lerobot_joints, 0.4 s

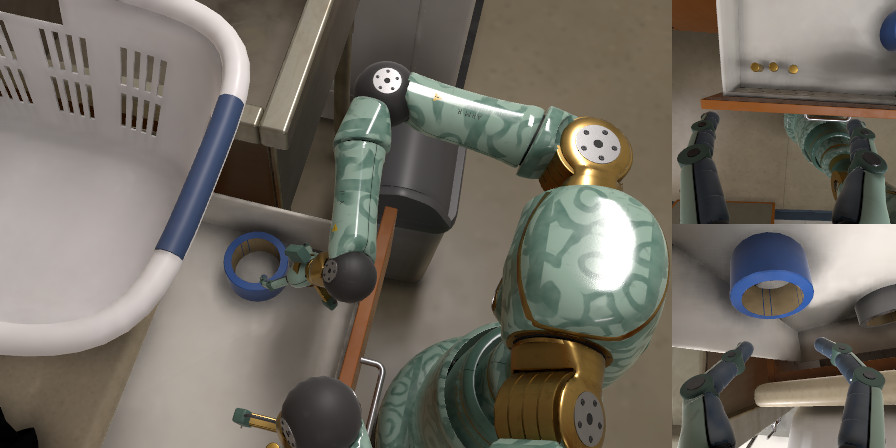R joints 103 12 -101 112 51 -102 35, 431 10 849, 66 -23 -71, 40 91 7, 42, tips 0 -27 96, 0 26 97. L joints 142 75 -93 119 -70 109 -43, 326 271 1026, 21 0 -98, 0 -100 0, 83, tips 0 50 96, 0 -49 97. Torso joints 242. Camera 246 402 1819, 11 -44 -89, -97 -26 1
{"right_j1.pos": 103.0, "right_j2.pos": 12.1, "right_j3.pos": -100.5, "right_j4.pos": 112.3, "right_j5.pos": 51.2, "right_j6.pos": -101.9, "right_j7.pos": 34.6, "right_grip.pos": 50, "right_thumb_x.pos": 0.0, "right_thumb_y.pos": -26.6, "right_thumb_z.pos": 96.3, "right_index_x.pos": 0.0, "right_index_y.pos": 26.0, "right_index_z.pos": 96.8, "left_j1.pos": 141.7, "left_j2.pos": 75.1, "left_j3.pos": -93.0, "left_j4.pos": 118.7, "left_j5.pos": -69.7, "left_j6.pos": 109.1, "left_j7.pos": -43.2, "left_grip.pos": 100, "left_thumb_x.pos": 0.0, "left_thumb_y.pos": 49.6, "left_thumb_z.pos": 96.4, "left_index_x.pos": 0.0, "left_index_y.pos": -49.3, "left_index_z.pos": 96.7, "t1.pos": 242.1}

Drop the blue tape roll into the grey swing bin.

{"right_j1.pos": 98.8, "right_j2.pos": 3.9, "right_j3.pos": -103.8, "right_j4.pos": 99.7, "right_j5.pos": 49.1, "right_j6.pos": -100.4, "right_j7.pos": 32.5, "right_grip.pos": 48, "right_thumb_x.pos": 0.0, "right_thumb_y.pos": -25.5, "right_thumb_z.pos": 96.4, "right_index_x.pos": 0.0, "right_index_y.pos": 25.8, "right_index_z.pos": 96.7, "left_j1.pos": 141.7, "left_j2.pos": 75.1, "left_j3.pos": -93.0, "left_j4.pos": 118.7, "left_j5.pos": -69.6, "left_j6.pos": 109.1, "left_j7.pos": -43.1, "left_grip.pos": 100, "left_thumb_x.pos": 0.0, "left_thumb_y.pos": 49.7, "left_thumb_z.pos": 96.4, "left_index_x.pos": 0.0, "left_index_y.pos": -49.3, "left_index_z.pos": 96.7, "t1.pos": 242.1}
